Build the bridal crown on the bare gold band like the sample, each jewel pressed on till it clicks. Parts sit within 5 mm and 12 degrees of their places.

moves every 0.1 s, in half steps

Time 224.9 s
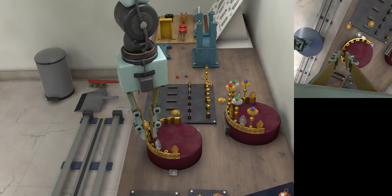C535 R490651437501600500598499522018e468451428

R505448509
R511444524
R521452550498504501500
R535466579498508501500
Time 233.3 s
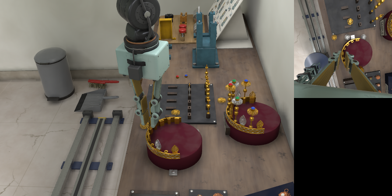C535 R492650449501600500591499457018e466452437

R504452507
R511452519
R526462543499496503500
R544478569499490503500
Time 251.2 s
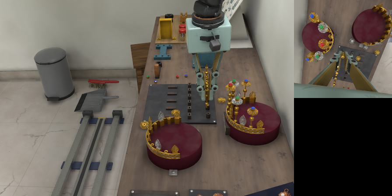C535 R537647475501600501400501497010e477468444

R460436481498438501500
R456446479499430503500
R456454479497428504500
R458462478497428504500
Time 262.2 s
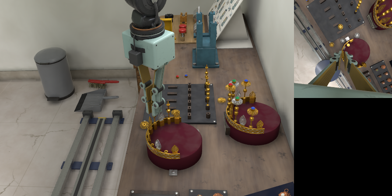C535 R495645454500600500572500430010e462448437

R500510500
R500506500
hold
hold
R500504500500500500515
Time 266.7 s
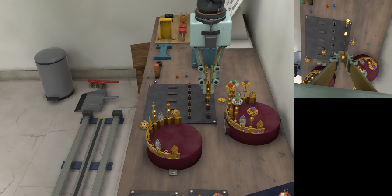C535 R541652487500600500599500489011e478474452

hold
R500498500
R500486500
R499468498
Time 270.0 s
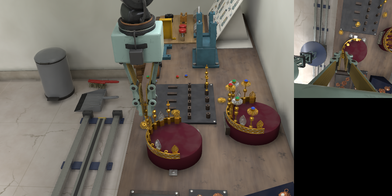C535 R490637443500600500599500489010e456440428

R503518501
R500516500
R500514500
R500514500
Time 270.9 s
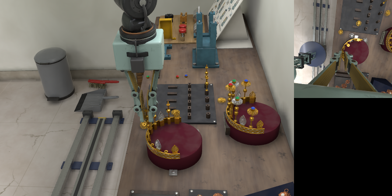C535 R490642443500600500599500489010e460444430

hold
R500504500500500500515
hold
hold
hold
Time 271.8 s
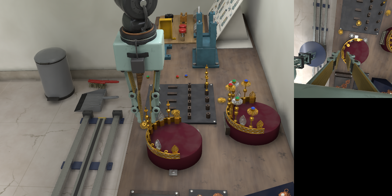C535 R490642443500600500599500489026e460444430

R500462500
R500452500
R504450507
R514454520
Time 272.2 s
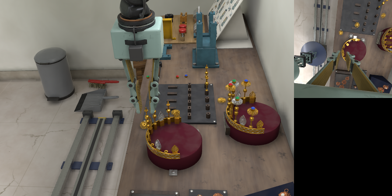C535 R490632443501600501599500489026e452437427

R531464542
R549476571
R563490591
R566500596
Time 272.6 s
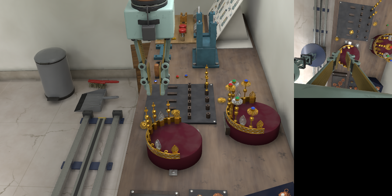C535 R500626457500600500599500489026e451438432

R566504596
R567506598
R567510595
R567514595
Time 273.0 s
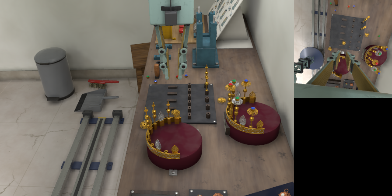C535 R514627477499600499599501489026e456447444

R567516595
R566520596
R565522594
R565526594
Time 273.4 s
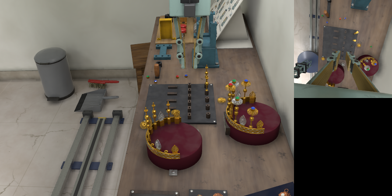C535 R528631497498600499599502489026e463459455

R564530593
R562534589
R554534575
R543536561
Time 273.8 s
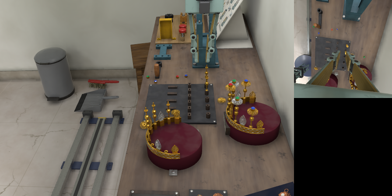C535 R541637516498600498599502489026e470475465

R530534541
R516528521
R505518509
R501508502
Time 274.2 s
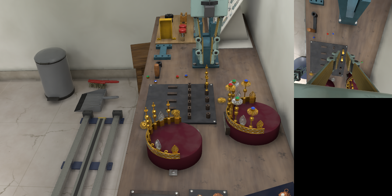C535 R545643522499600499599501489026e473482469

hold
hold
hold
R500516500
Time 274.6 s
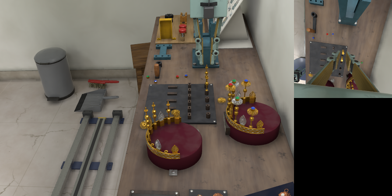C535 R545643522500600500599500489026e472482469

R500534500
R502552499
R502554499
R500542500
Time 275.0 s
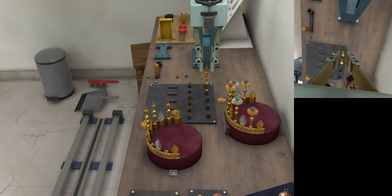C535 R545652522500600500599500489026e475488471

R500526500
hold
R500504500
hold
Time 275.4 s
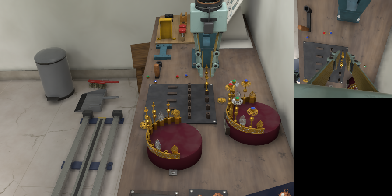C535 R545656522500600500599500489026e476490471

R500500500499500498475
hold
R500500500500500500500
hold
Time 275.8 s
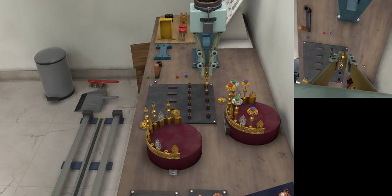C535 R545656522500600500599500489011e476489471

hold
hold
R500498500
R500484500
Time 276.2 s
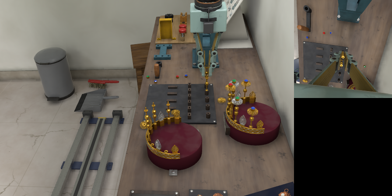C535 R545656522500600500599500489010e476489471

R500464500
R495440496
R491422489500498500500
R484406472500494500500
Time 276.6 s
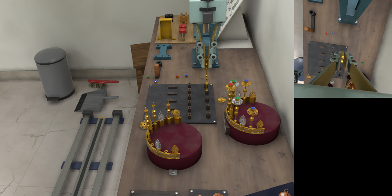C535 R544644521501600501599499489010e472481468

R476404458499490503500
R469410444497488504500
R464416436497486504500
R457424428497484504500
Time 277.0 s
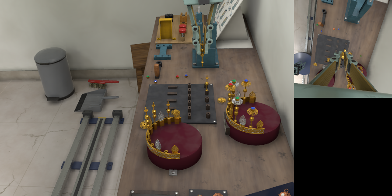C535 R538625509502600502600498498010e463462458

R453430421497484504500
R452440415496484505500
R451446413496482505500
R450454411495480503500
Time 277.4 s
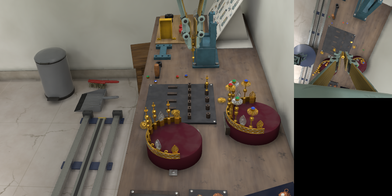C535 R528611492502600502599498511010e454445445

R445458407495480503500
R444466405496480505500
R446474404496480505500
R445484402496480505500
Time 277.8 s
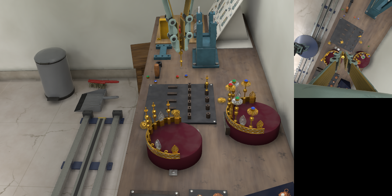C535 R516603472502600502597498525010e444433432

R442492402497480502500
R442506402497480502500
R444520401497482504500
R447538406496482505500
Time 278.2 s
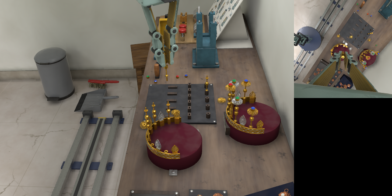C535 R505604451502600502592497539010e438426421

R451554413495484503500
R459574427497486502500
R464588440497486502500
R475596456497488502500
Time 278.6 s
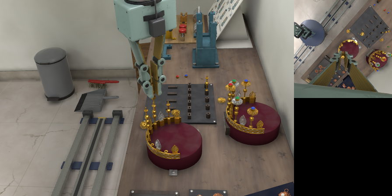C535 R496619435501600502587499549010e445429416

R482594471496492500500
R491582484497494499500
R496566493
R498542497
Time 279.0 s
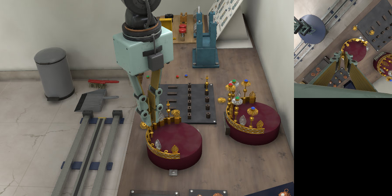C535 R493637431500600500585500553010e459440419

R499526498
R497512499
hold
hold
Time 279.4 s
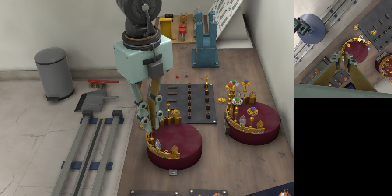C535 R493640431500600500585499553010e461442420

hold
R500508500
R500518500
R502522499
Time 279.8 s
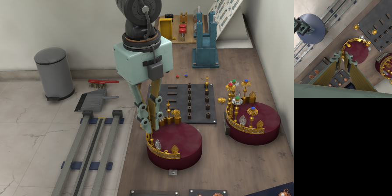C535 R493642431500600500585500553010e463444421

R500520500
R500518500
R500516500
R500510500
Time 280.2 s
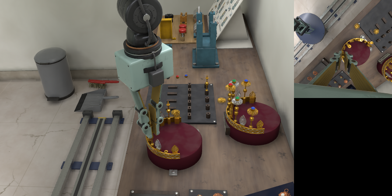C535 R493646431500600500585500553010e466447422

hold
hold
R500504500500500500515
hold
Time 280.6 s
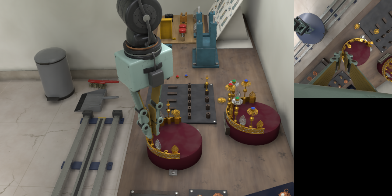C535 R493646431500600500585500553010e466447422

hold
hold
hold
R500498500
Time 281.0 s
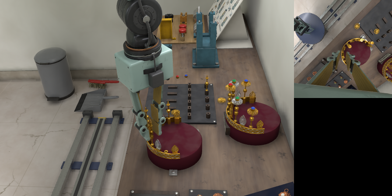C535 R493646431500600500585499553026e466447422

R500492500
R500480500
R500466500
R500456500
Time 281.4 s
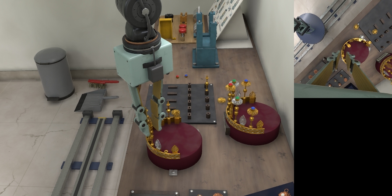C535 R493641431501600500585499553026e463444421

R502448503
R505440509
R516442525499504503500
R533448550499510503500
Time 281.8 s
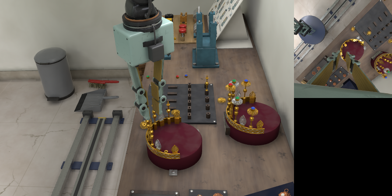C535 R495629434500600500586500551026e454436419

R549462575500516500500
R556478588500520500500
R558494591500522500500
R562506594502522499500
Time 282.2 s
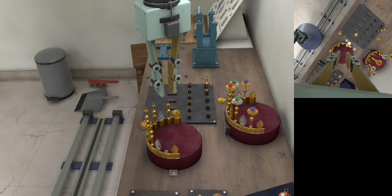C535 R507625453500600499593501538026e452437428

R559510593503524498500
R558514591503526498500
R558520591503526498500
R558522591503528498500
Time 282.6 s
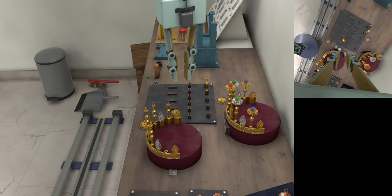C535 R519628472499600499598502519026e458446439

R560528590503526496500
R560530590503526496500
R557534589504524495500
R558538587504522495500
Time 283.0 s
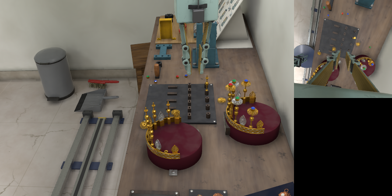C535 R532634491499600498600501500026e465459451

R554540584504520495500
R551544579503516498500
R544544565503512498500
R533544550504506495500
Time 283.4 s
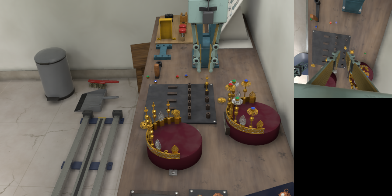C535 R542642507498600498599502489026e472474461

R521536534
R512526516
R506518506
R500508500
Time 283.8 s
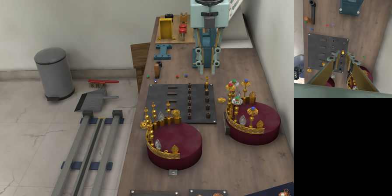C535 R544647510500600499599500489026e474479464

hold
hold
hold
R500516500
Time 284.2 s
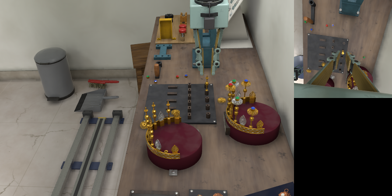C535 R544647510500600500599500489026e474479464

R500534500
R500552500
R500554500
R500540500
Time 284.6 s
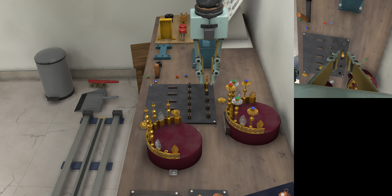C535 R544658510500600500599500489026e477485466

R500526500500500500475
R500510500
hold
R500500500
